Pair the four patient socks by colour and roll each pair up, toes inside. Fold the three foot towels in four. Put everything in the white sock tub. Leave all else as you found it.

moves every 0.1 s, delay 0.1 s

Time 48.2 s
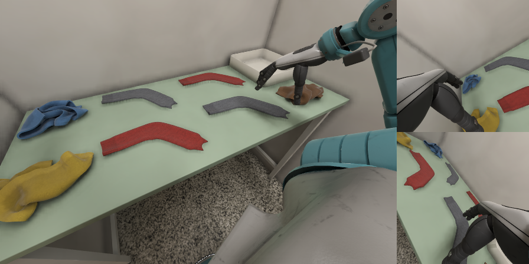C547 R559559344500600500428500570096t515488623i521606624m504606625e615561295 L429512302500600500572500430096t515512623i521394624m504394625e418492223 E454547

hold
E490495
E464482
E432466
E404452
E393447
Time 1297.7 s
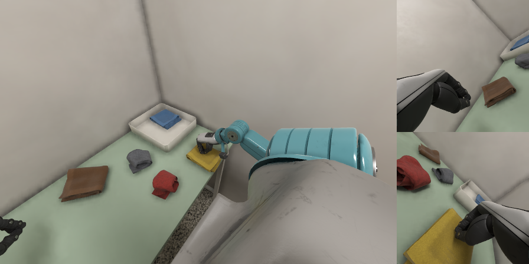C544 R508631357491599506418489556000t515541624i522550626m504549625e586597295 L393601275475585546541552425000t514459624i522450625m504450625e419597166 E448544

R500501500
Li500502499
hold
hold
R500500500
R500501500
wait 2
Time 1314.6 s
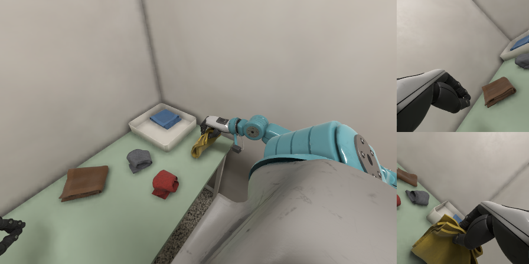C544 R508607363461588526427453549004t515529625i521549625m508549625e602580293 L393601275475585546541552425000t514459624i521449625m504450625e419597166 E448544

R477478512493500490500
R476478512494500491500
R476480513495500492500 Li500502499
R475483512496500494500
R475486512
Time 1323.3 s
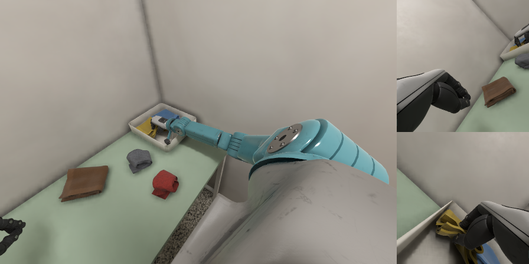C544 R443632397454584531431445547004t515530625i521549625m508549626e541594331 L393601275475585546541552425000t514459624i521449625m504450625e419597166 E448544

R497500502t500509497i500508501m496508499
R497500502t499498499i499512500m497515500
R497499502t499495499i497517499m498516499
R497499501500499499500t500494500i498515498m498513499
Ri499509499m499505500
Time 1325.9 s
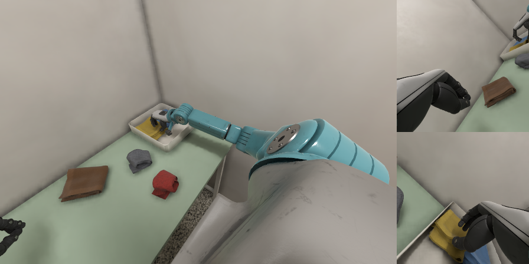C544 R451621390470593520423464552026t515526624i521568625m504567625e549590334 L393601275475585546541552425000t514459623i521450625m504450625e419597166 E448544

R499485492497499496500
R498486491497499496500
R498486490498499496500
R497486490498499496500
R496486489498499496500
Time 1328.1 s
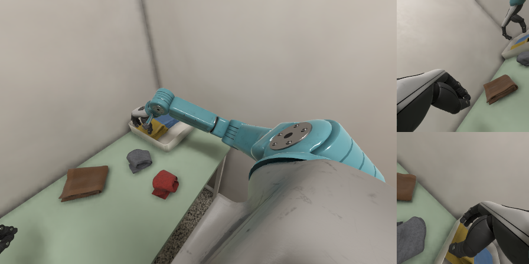C544 R440606370485598509417482552055t515512624i521582625m504582626e537586338 L390601271474585546541552425000t514459623i521450625m504450625e419596163 E448544

R476503474499501498500 L492500488
R476503475498501498500 L492500489500499500500
R476504475498501498500 L491500490500498500500
R476504476499501498500 L491500489
R476505476499501498500 L492500489499498500500
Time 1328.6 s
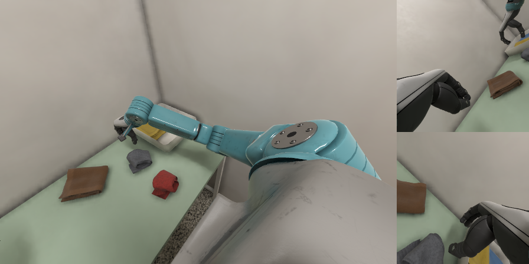C544 R428608356489599507417487554055t515512624i521582625m504583626e523589334 L385601265474585545544552427000t514459623i521450625m504450625e418593157 E448544

R475505476498501498500e474497490 L492499489
R475505476498501498500 L492499490500498500500
R474505476499502498500 L492500490500498500500
R472507475499502497500 L492501490500498500500
R471508475498502497500 L492500489500497500500
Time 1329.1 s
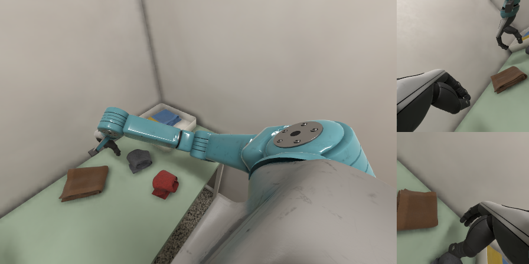C544 R414611344493600505418492557056t515512624i521582625m504583626e509588328 L381601260472586543546551428000t514459623i521450625m504450625e418590152 E448544

R470509476498503497500 L493500490500497500500
R471510477498503498500 L492499490500498500500
R472511477498503498500 L492499490500498500500
R474513479499503498500 L493500490500497500500
R476514481499502498500 L493499491
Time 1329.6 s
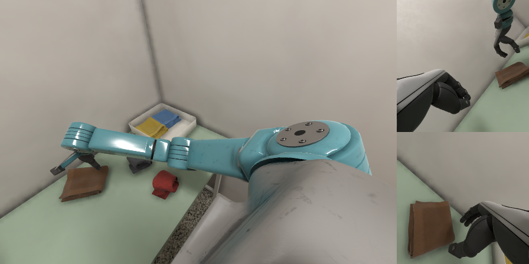C544 R399617331499600501421499561056t515512624i521582625m504583626e492585317 L377601254470586542550552430000t514459623i521450625m504450625e419588148 E448544

R480516485499501499500e482488489 L493499491500498500500
R484518488e487488494 L493499491500498500500
R488522491e491491496 L493500492500498500500
R491526493e492492495 L493499492
R494525496500501500500e494494495 L495500494500499500500
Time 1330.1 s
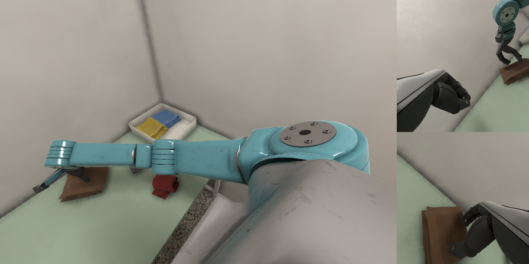C544 R390627324501600500422500562056t515512624i521582625m504583626e483578311 L373600250469586541552552432000t514459623i521450625m504450625e419585144 E448544

R497519497e496496496 L496500496500499500500
R499512499 L497500497
hold
R500502499
hold
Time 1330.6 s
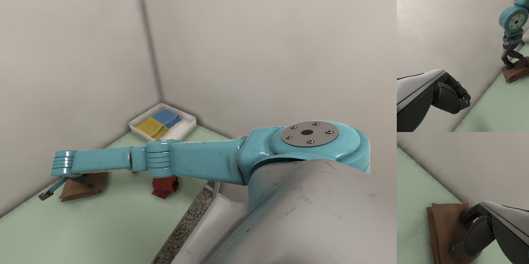C544 R389634323501600500422500563056t515511624i521582625m504583625e481576309 L372600248468586541553552433000t514459623i521450625m504450625e419584143 E448544

R500501500i501501500
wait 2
R500501500
Rm501499499
R500502500
Ri500501500
Rt501500500
hold
Rt501500501m500500501
Ri499501500
hold
Rm499500500
hold
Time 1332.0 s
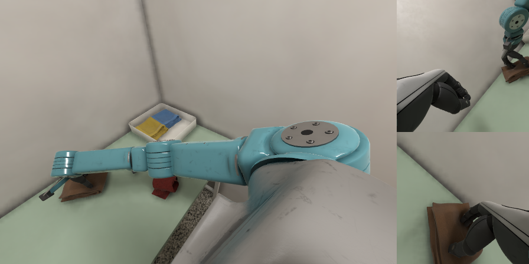C544 R389634323500600500422500563056t515511625i521582625m504582625e481577309 L372600248468586541553552433000t514459623i521450625m504450625e419584143 E448544

hold
R501502499500499500500t501500499
R502501498500497500500i501501500
R504501496500495500500
R506501494500493500500t500499500
R508501492500491500500i500499500
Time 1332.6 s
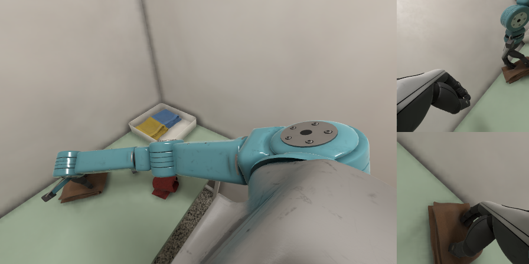C544 R390634322500600500419500559055t516512624i521583625m504582625e482578310 L372600248468586541553552433000t514459623i521450625m504450625e419584143 E448544

R509501491499489500500t499498500
R509501491499488500500m501500500
R509502491500488500500
R510502491500488500500
R510501491500488500500
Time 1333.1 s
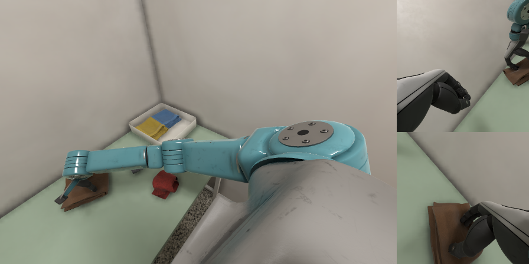C544 R394634317500600500409500542056t515512624i521583625m504582625e489582315 L372600248468586541553552433000t514459623i521450625m504450625e419584143 E448544

R510501491500488500500
R510502490500488500500i501499501
R510502490499488500500
R510501491499488499500
R510501491500488499500m499500501
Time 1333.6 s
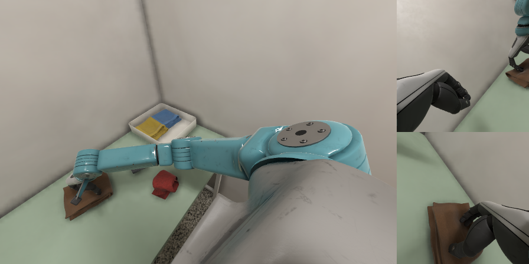C544 R399634313499600500402499521055t515512624i522582626m505582625e495585320 L372600248468586541553552433000t514459623i521450625m504450625e419584143 E448544

R510502491500488500500t500498501
R510502491500488500500i500500499
R510502491500488499500
R510501490500488499500m500501500
R511501491500488500500
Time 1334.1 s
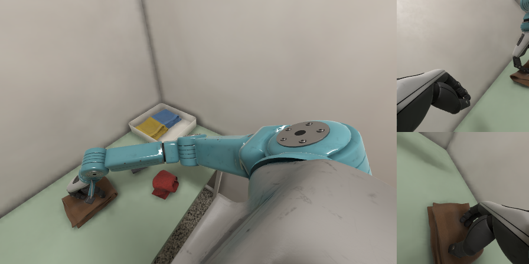C544 R404634308500600500400500500056t515511625i521582625m504582626e499586323 L372600248468586541553552433000t514459623i521450625m504450625e419584143 E448544

R511502491499488500500i499500500m500501499
R510502491499488500500t500499499
R510501491500488499500t500501499i500497500m500498499
R510501491500488499500t501507499i500494500m500496500
R510501491500489500500t501510500i500492500m500494500
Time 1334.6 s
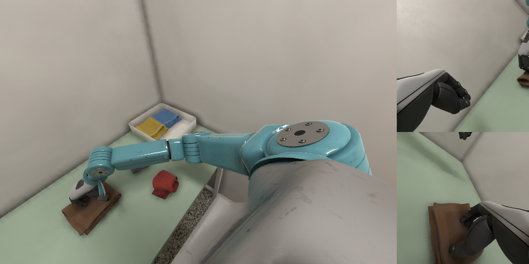C544 R409634303500600500402500479054t515512624i521581625m504581625e502586326 L372600248468586541553552433000t514459623i521450625m504450625e419584143 E448544

R511501492500489500500t501507500
R510501491500488500500m500496500
R509502492500489500500i500497500m500497500
R508501494500491500500m500497500
R506501495500494499500
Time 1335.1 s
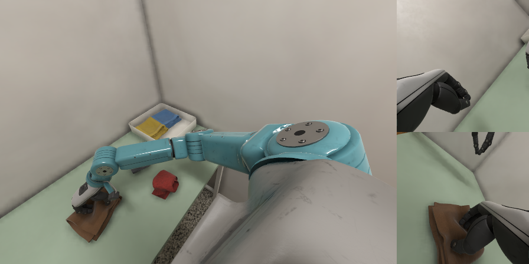C544 R414634299499600500408499461039t515520624i521574625m504574625e505586328 L372600248468586541553552433000t514459623i521450625m504450625e419584143 E448544

R504501497500496499500i500498500m500498500
hold
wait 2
R501501500500499500500t500499500
R502501499500497500500
R504501497500495500500
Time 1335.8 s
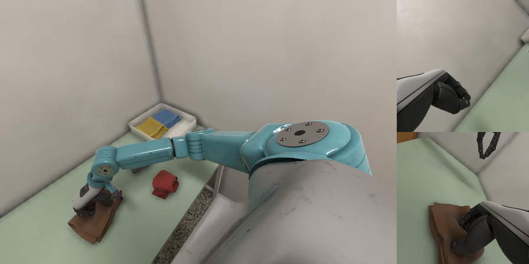C544 R415634297500600500410500456037t515520624i521572625m504572625e505585328 L372600248468586541553552433000t514459623i521450625m504450625e419584143 E448544

R506501495500493500500
R508501493500491500500
R510501492500489500500
R511501492500488500500
R511501492500488499500
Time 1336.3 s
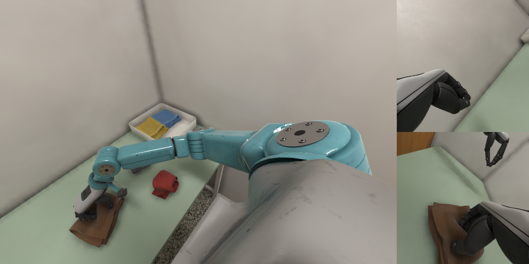C544 R418634294499600500417499444038t515519624i520572625m504572625e506585329 L372600248468586541553552433000t514459623i521450625m504450625e419584143 E448544

R510501492500489499500 Lt501497500
R510501492500489500500
R510501492500488500500
R510501491500488500500 Lt501497499
R510501491500488500500
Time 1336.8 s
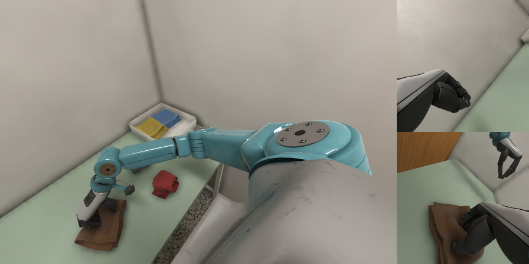C544 R423634290500600500430500428038t515519624i520572625m504572625e507585330 L372600248468586541553552433000t514459624i521449625m504450625e419584143 E448544

R511501491500488500500
R511501492500488499500
R511501492500488499500
R510501491500489500500
R510501491500489500500
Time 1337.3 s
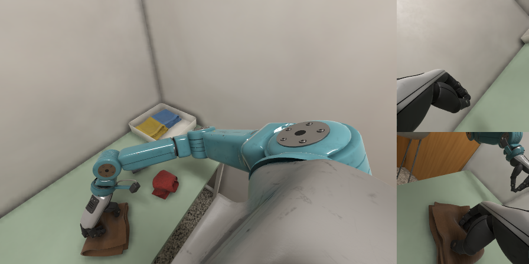C544 R429634286500600500447500415038t515519624i520572625m504572625e506585330 L372600248468586541553552433000t514459624i521449625m504450625e419584143 E448544

R511501491500488500500 Lt501498499
R511500492500488500500
R511501492500488500500
R511501491500488500500
R511501491500488499500
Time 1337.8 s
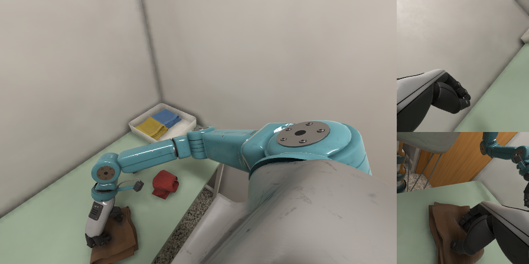C544 R434634281500600500465500406038t515519624i520572625m504572625e506585330 L372600248468586541553552433000t514459624i521450625m504450625e419584143 E448544

R511501491500488499500
R510501492500488500500
R511500492500489500500
R511501492500489500500
R511501491500488500500
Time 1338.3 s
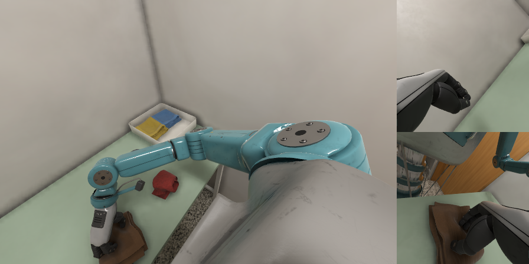C544 R439634277500600500485500401038t515519624i520572625m504572625e505585329 L372600248468586541553552433000t514459624i521450625m504450625e419584143 E448544

R511501491500488500500
R510501492500490500500
R508501494500492500500
R506501496500494499500
R504501497500496499500
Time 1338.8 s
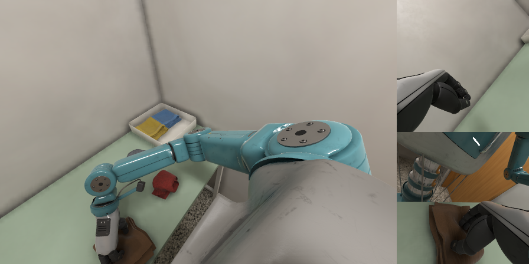C544 R444634273499600500504500400038t515519624i520572625m504572625e504585328 L372600248468586541553552433000t514459624i521450625m504450625e419584143 E448544

R502501499500498500500
hold
hold
E508503
E531510
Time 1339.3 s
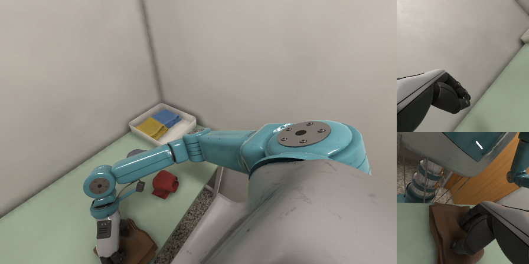C544 R445634272500600500507500400038t515519624i520572625m504572625e503585327 L372600248468586541553552433000t514459624i521450625m504450625e419584143 E448544

E563519
E595528
E618535
E625537
E616535
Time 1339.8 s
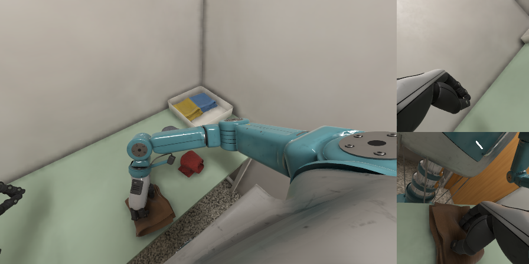C549 R455633283500600500479500402038t515519624i520572625m504572625e526584320 L377599280481586548532552421000t514459624i521450625m504450625e394583166 E468550

E591527
E556517
hold
hold
hold
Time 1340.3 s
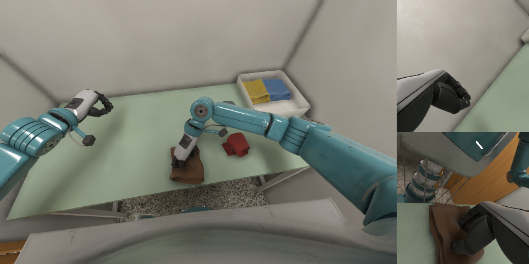C558 R490630300500600500435500424038t515519624i520572625m504572625e570581298 L421596336507586551489552415000t514459624i521450625m504450625e380580228 E494558

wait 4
R500501501 Lt501497499
R501501503 B498501500
R501501505 B496501500
R501500506 B494501500
R501500507 B493502500
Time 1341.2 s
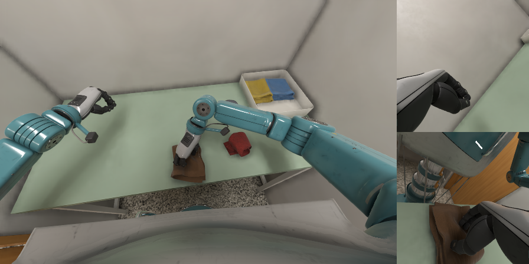C558 R491630301500600500433500426038t515519624i520572625m504572625e571581297 L422596337508586551488552415000t514459623i521450625m504450625e379580230 E495558

R502501509 B492502500
R502501510 B491502500
R502501512 B490503500
R502500513 B489503500
R502500514 B487503501
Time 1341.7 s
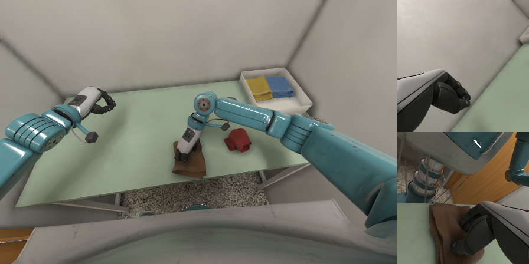C558 R491627310500600500432500426038t515519624i520572625m504572625e569577301 L422593342508586551487552415000t514459623i521450625m504450625e378577235 E495558

R503501515 B486503501
R503501515 B486504500
R502501516 B486504500
R502501517 B485504500
R503500517 B484504500
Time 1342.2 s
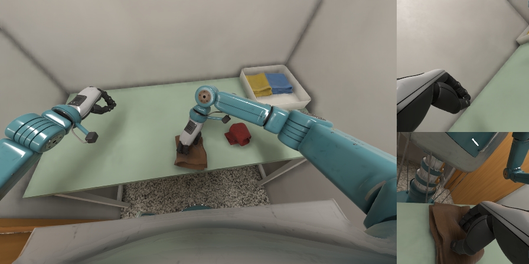C558 R493630315500600500433500426038t515519624i521572625m504572625e567578301 L422596339508586551487552415000t514459623i521450625m504450625e378580232 E495558

R503500517 Lt501498499 B484504500
R503501517 Li500502499 B484504500
R503501517 B484504500
R503501516 B485504501
R503501516 Li500502500 B485504501
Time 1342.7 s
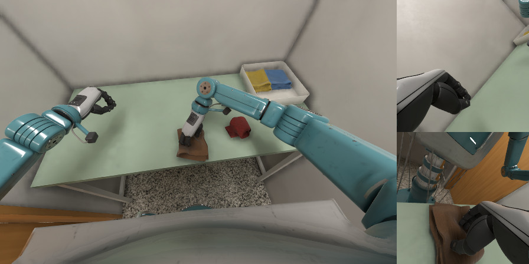C559 R491631322500600500433500426038t515519624i520572625m504572625e560576300 L418597336508586551487552415000t514459623i522450625m504450625e375580229 E495558

R503501516 B485504500
R502500515 B486504500
R502501514 Lt501497500 B487503500
R502501513 B488503500
R502501512 Li499503499 B489503500
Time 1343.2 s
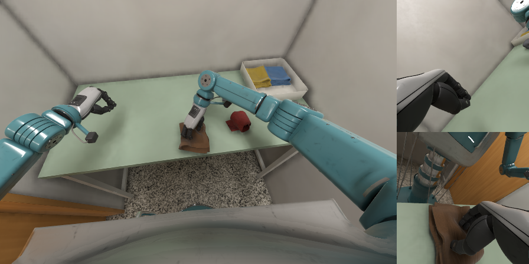C558 R500629335500600500433500426038t515519624i521572625m504572625e563572307 L426595342508586551487552415000t514459623i522450626m504450625e383579235 E495558

R502501511 B490503500
R501501509 B491502500
R501501508 Lt501497499i500502499 B493502500
R501501507 B494501500
R501501505 B495501500
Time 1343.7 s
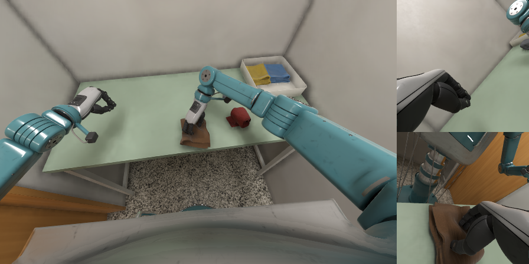C558 R496629336500600500433500426038t515519624i520571625m504572625e554569305 L422595338508586551487552415000t514459624i521450625m504450625e378579231 E495558

R501500503 Lt501497499i500499500
Lt501497499i500499500 B499501500
R500501501
hold
hold
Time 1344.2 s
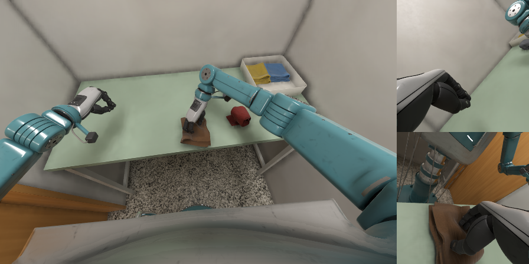C558 R496629338500600500433500426038t516519624i521572625m504572625e553569305 L422595338508586551487552415000t514460624i521452625m504450625e378579231 E495558

hold
R500500500
hold
hold
Lt501497498
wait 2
R500501499 Li501498500
R500501497500499500500 Lt500497499
